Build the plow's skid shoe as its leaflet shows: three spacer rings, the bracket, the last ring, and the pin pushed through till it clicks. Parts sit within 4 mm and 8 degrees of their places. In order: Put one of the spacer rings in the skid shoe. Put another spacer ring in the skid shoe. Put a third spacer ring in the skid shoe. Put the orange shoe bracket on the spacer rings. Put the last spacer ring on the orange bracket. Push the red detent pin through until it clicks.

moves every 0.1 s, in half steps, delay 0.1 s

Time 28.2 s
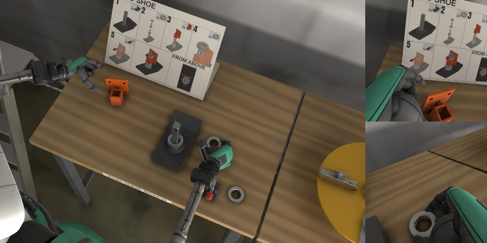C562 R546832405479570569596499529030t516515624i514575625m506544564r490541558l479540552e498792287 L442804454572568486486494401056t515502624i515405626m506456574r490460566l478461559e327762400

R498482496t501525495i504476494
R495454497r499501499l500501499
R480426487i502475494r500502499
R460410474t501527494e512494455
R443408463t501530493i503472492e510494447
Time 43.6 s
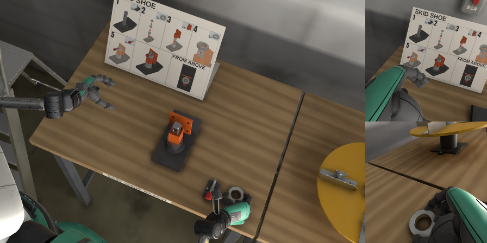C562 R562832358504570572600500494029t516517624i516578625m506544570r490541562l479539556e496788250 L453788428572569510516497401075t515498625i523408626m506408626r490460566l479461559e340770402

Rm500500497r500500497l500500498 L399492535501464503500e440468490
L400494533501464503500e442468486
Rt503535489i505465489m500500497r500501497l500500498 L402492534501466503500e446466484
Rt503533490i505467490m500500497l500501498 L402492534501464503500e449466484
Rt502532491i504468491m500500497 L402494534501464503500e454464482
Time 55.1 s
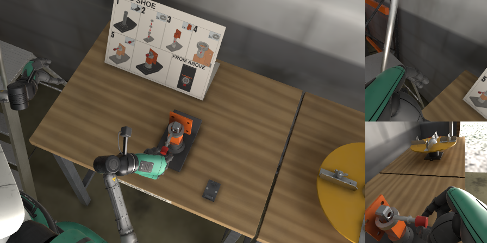C562 R500796380528570565592499461006t516532623i516561625m507545562r489543555l478542551e483802285 L408785445554571546565499424075t515498625i523408626m506408626r490460566l479461559e314754394

Rl500500501
hold
R501502506502502501500
R504508512504504500500
R506510513506504499500
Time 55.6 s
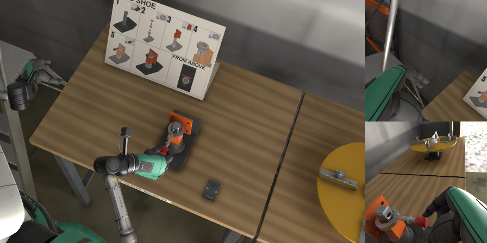C562 R501796380528570566592500461007t516531624i515561625m507546562r490544555l477542551e483802285 L408785445554571546565499424075t515498625i523408626m506408626r490460566l479461559e314754394

R506506513
R503502509
hold
hold
hold
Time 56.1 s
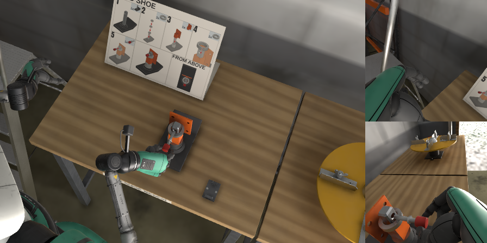C562 R502797383529568567591500460007t516531624i515561625m507546562r490544555l477542551e482803287 L408785445554571546565499424075t515498625i523408626m506408626r490460566l479461559e314754394

R502498501
R503498507
R505498510500498500500
R505500510
R505500510
R506498513
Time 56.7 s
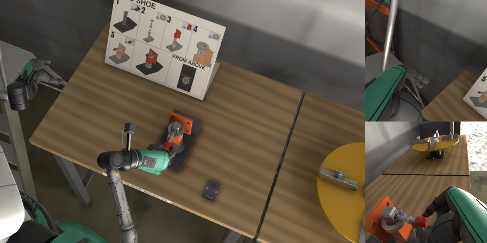C562 R503797385529568567592500460007t516531624i515561625m507546562r490544555l477542551e482802288 L408785445554571546565499424075t515498625i523408626m506408626r490460566l479461559e314754394

R506498513
R505500510
R503500509
R505498510t502518494i503482493m500500501r500499501l501500500
R504498512t503522492i504479491
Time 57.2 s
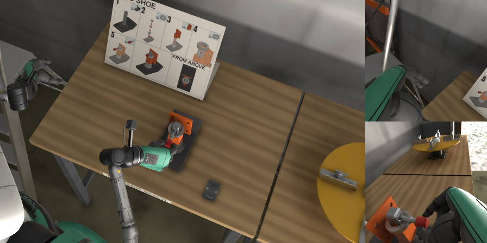C562 R504797387529569567592500460007t515531624i515561625m507546562r490544555l477542551e482802290 L407785445554571546565500424075t515498625i523408626m506408626r490460566l479461559e314754394

R504500512t503525490i504475489
R505500510t504528488i505473487e506494509
R505500510t504531486i504469484
R503500514t506532485i502468483
R505500515
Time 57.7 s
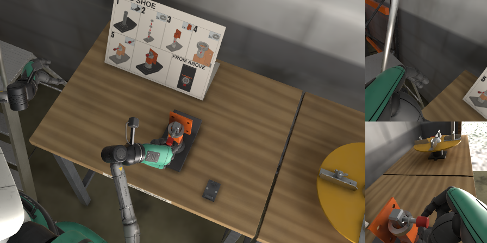C562 R505797389529568567592500460006t513532623i517561625m507546563r490543556l478542551e483801292 L408785445554571546565500424075t515498625i523408626m506408626r490460566l479461559e314754394

R505500515
R505502518
R507502519
R506500516
R505500510
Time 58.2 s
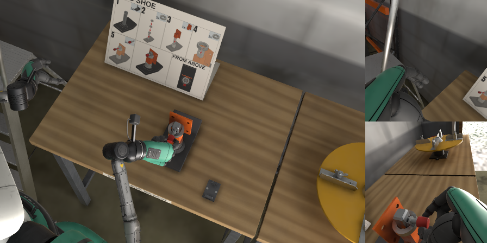C562 R506797392529569567592500460006t513532623i516561625m507546563r490543556l478542551e483801294 L407785445554571546565500424075t515498625i523408626m506408626r490460566l479461559e314754394

Rt509532485i506469484
hold
hold
R501500503t504517494i502483494
R500500500t499500500i499500500
Rt500499500i500501500
